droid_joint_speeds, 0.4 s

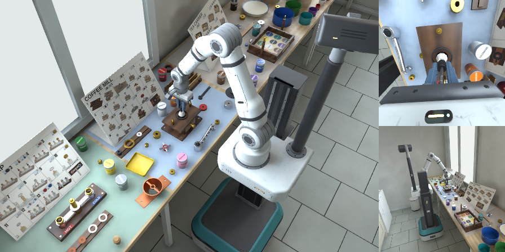R joints 96 25 124 0 31 -97, 18 -425 140, 0 0 -100, 2 -100 0, 19. Torso joints 595. Base. Camera 895 287 1410, -50 -37 -78, -60 80 0

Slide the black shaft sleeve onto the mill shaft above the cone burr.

[0.00, 0.04, 0.00, 0.00, -0.04, 0.00, 0.71, 0.000, 0.000, 0.000, 0.000]
